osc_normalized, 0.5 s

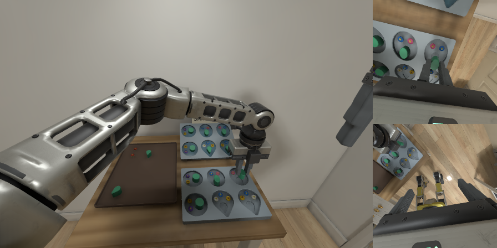R 344 -138 334, 0 0 -100, 0 -100 0, 110. L 511 19 58, 1 0 -100, 48 -87 0, 20. Base. Camera 121 40 431, 78 39 -49, 44 -90 0

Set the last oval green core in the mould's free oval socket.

[0.000, 0.000, 0.000, 0.000, 0.000, 0.000, -1.00, -0.001, 0.001, -0.164, 0.000, 0.003, 0.036, 0.73, 0.000, 0.000, 0.000]
